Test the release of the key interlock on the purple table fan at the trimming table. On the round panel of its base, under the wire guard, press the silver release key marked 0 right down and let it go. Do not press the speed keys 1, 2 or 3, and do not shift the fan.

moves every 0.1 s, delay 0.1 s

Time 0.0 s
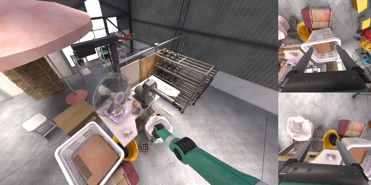C546 R535722317500600500428500430080e552618277 L457721206466588534428500430080e513634148

hold
B501499503
B504496512
B508493525
B513489539
B517486551
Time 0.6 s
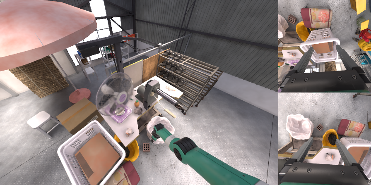C546 R535722317500600500428500430080e552618277 L457721205466588534428500430080e514634148

B521484561
B523482569
B526480576
B527479580
B528478582
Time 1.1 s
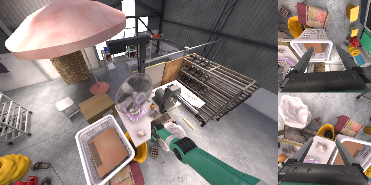C546 R535722317500600500428500430080e552618277 L457721206467588535428500430080e514634147

B528478581
B527479579
B525481575
B523483568
B520484559
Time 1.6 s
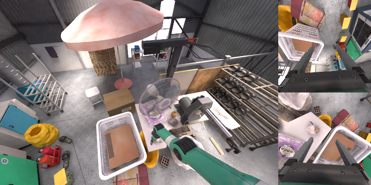C546 R535722317500600500428500430080e552618277 L457721206467588535428500430080e514634148

B516487548
B512490537
B508493524
B503497511
hold
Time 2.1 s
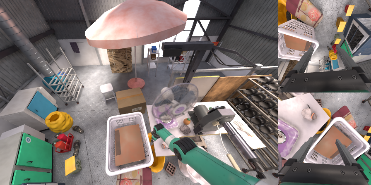C546 R535722318500600500428500430080e552618277 L457721206466588535428500430080e513634147

hold
hold
hold
hold
R504502506504503502460
R508504512508507503460
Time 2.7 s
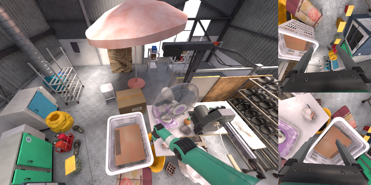C546 R535722318500600501428500431080e552618277 L457721206466588535428500430080e514634148

R514505519512511505460
R517502524516514506460
R519496527518515507460
R520490527519515508460
R521482527519515508467
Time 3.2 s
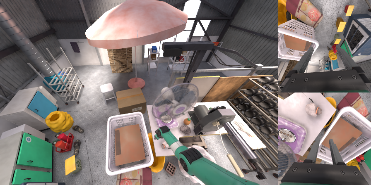C546 R542722327493597522416507445019e561627265 L457721205467588534428500430080e513634148

R522476527520515508500
R523469526520515507500
R523463525521514507500
R523456525521513507500
R524451524521513507500
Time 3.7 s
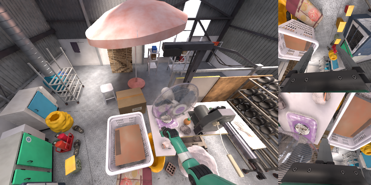C546 R551709337491586550406509466000e567634251 L457721206467588534428500430080e513634148

R524445523521512507500
R524440522522512507500
R525435520522512507500
R525431519523511507500
R525428517522510507500
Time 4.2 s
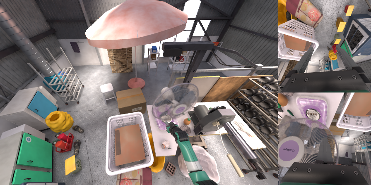C546 R561685346493567574401507485000e570636240 L457721206467588534428500430080e513634148

R524426515522510506500
R523425512522509505500
R522426510521508505500
R518434508519506504500
R514447506515505503500
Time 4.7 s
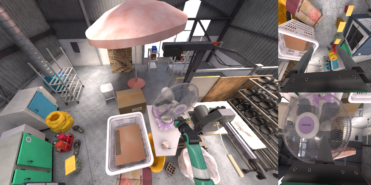C546 R570655351499542591400501498000e571636234 L457721206467588534428500430080e513634148

R509467504
R505483502505502501500
hold
hold
hold
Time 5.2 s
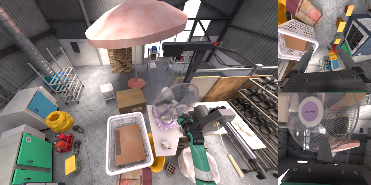C546 R572647351501534594400500501000e571636233 L457721206466588534428500430080e513634148

hold
R499501500 L500501500
R500503500e500503500 L500503500e500503500
R500507500e500507500 L500507500e500507500
R500512500e500512500 L500511500e500512500
R500516500e500516500 L500516500e500516500
R500520500e500521500 L500520500e500521500
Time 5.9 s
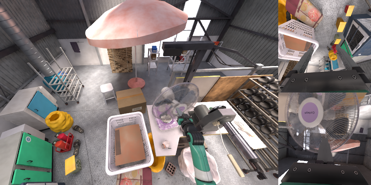C546 R572647351501534594400500501000e571637233 L457721206466588534428500430080e513634148

R500524500e500525500 L500524500e500525500
R500528500e500527500 L500528500e500527500
R500532500e500528499 L500532500e498528502
R500533500e500527499 L500533500e498528502
R500531500e500527499 L500530500e499528501
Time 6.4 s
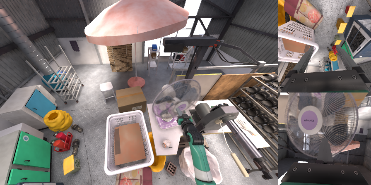C546 R572648351501534594400500501000e571637233 L457722205466588534428500430080e513635148

R500529500e500527499 L500529500e499528501
R500528500e500527500 L500527500e500527500
R500528500e500527500 L500528500e500527500
R500526500e500527500 L500526500e500527500
R500527500e500527500 L500527500e500527500
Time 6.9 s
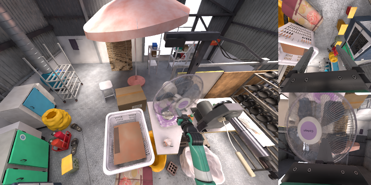C546 R572649352501534594400500501000e571637233 L457723205466588535428500430080e513635148

R500526500e500527500 L500526500e500527500
R500528500e500527500 L500528500e500527500
R500527500e500527500 L500527500e500527500
R500526500e500527500 L500527500e500527500
R500526500e500527500 L500526500e500527500
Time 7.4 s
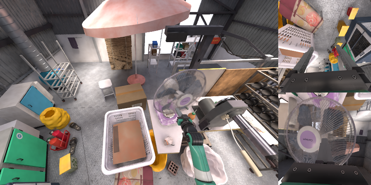C546 R572649352501534594400500501000e571637233 L457723205466588535428500430080e513635148

R500525500e500527500 L500526500e500527500
R500526500e500527500 L500526500e500527500
R500528500e500527500 L500527500e500527500
R500528500e500527500 L500527500e500527500
R500528500e500527500 L500527500e500527500
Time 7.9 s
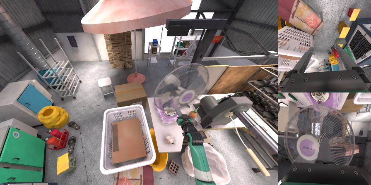C546 R572649352501534594400500501000e571637233 L457723205466588534428500430080e513635148

R500526500e500527500 L500527500e500527500
R500526500e500527500 L500526500e500527500
R500526500e500527500 L500526500e500527500
R500527500e500527500 L500527500e500527500
R500527500e500527500 L500527500e500527500
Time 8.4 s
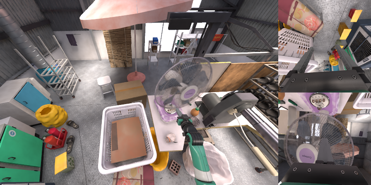C546 R572649351501534594400500501000e571637233 L457723205466588534428500430080e513635148

R500528500e500527500 L500528500e500527500
R500526500e500527500 L500526500e500527500
R500527500e500527500 L500527500e500527500
R500526500e500527500 L500526500e500527500
R500527500e500527500 L500527500e500527500
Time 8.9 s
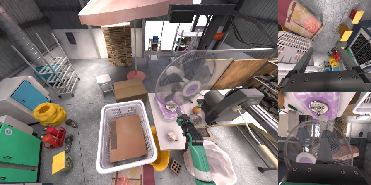C546 R572649351501534594400500501000e571637233 L457723205466588534428500430080e513635148

R500527500e500527500 L500527500e500527500
R500527500e500527500 L500527500e500527500
R500526500e500527500 L500526500e500527500
R500527500e500527500 L500527500e500527500
R500526500e500527500 L500526500e500527500
